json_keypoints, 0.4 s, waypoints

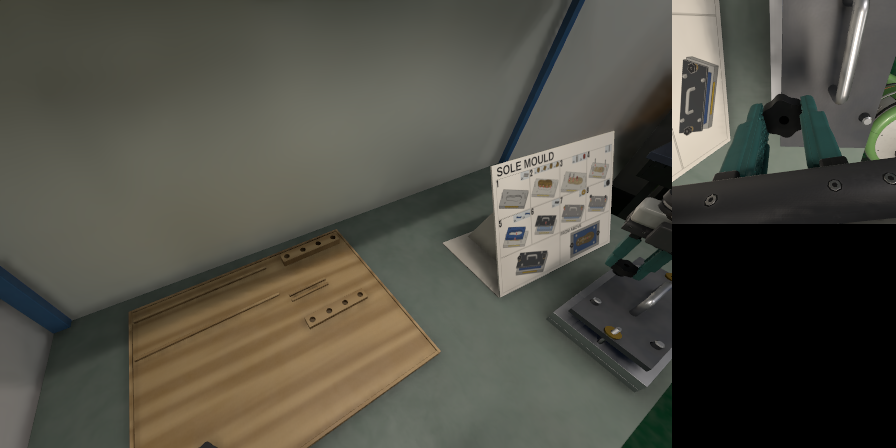R 461 -484 148, 0 1 -100, -100 -9 0, 31. Base. Head -35 42. Camera 511 147 541, 61 -42 -67, -57 -82 0
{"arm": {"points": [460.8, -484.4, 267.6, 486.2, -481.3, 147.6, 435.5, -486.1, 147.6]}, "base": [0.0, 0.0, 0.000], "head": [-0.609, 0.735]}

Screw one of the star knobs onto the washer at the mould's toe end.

{"arm": {"points": [405.8, -584.6, 275.7, 415.3, -582.4, 155.7, 395.6, -586.0, 155.7]}, "base": [0.0, -0.2, 0.000], "head": [-0.607, 0.735]}
